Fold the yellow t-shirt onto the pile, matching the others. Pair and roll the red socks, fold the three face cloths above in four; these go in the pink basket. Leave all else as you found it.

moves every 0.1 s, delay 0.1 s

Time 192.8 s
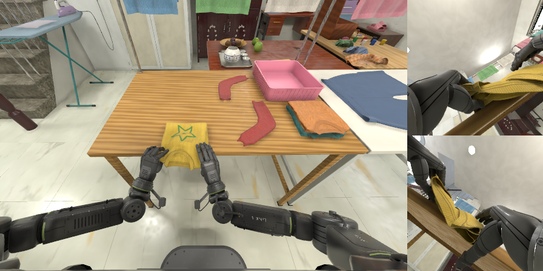C548 R496619332467526591491403524081t513490603i517589604m503590606r490590602l477588586e585614268 L465611331533526591491596475002t513472605i519457606m501458607r489461603l476446591e385591258 E500548

hold
hold
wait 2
R500499499t500510501i500490501m500494499r500493500l500496502
R500498499t500514501m500489499r500488500l500492504
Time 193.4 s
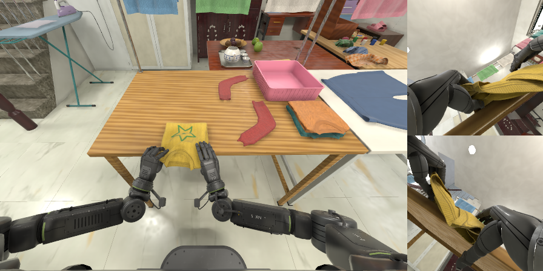C548 R496619333467526591491403524081t513490603i517589604m503590606r490590602l477587586e584614268 L465611331533526591491596475002t513472605i519457606m501458607r489461603l476446591e385591258 E500548

R500496499t500508501i500492501m500489500r500487500l500492504
R500495499501500501500t500505500i500493500m500495500r500494500l500494503
R500493498t500503500m500495500r500496500l500498501
R500492498t500508500i500496500m500499500r500496500l500496502
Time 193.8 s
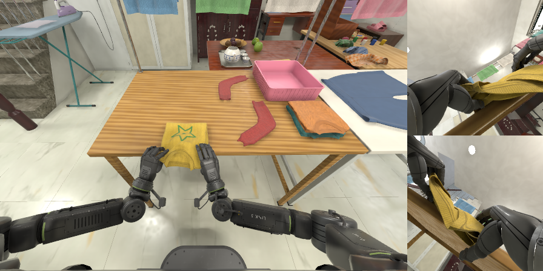C548 R496618333467526591491403524064t513501605i517577605m503579605r490577602l477579590e584614268 L465611331533526591491596475002t513472605i519457606m501458607r489461603l476446591e385591258 E500548

R500492498t500502500m500498500r500498500l500498501
R501492498t500503500i500496500m500499500r500496500l500495501
R501493497t500507500i500493500m500497500r500494500l500494500
R501492497t500505500i500495500
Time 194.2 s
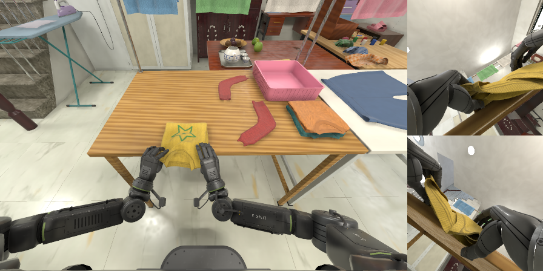C548 R496616332466525591491403524056t513506605i517572605m503576605r490573602l477574592e585614268 L465611331533526591491596475002t513472605i519457606m501458607r489461603l476446591e385591258 E500548

R500493496i500497500m500497500r500495500l500496500
R500492497t500501500i500498500m500496500r500495500l500496500
R500492497
R501492498t500493500i500506500m500502500r500508500l501506500
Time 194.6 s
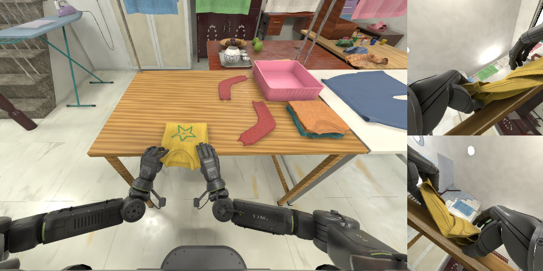C548 R496613331466525591491403524047t513511605i517568605m503572605r490566602l477568592e585613268 L465611331533526591491596475002t513472605i519457606m501458607r489461603l476446591e385591258 E500548

R501492499
Ri500506500
R500496499l500501500
Rl499502500
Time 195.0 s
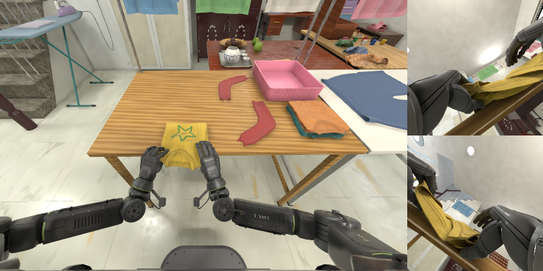C548 R496611331466525591491403524058t513504605i517574605m503575605r490575602l477575592e586613268 L465611331533526591491596475002t513472605i519457606m501458607r489461603l476446591e385591258 E500548

hold
hold
Rt500502500i500497500m500498500r500497500l500498500
Rt500505500i500494500m500495500r500494500l500495500
Rl500496500
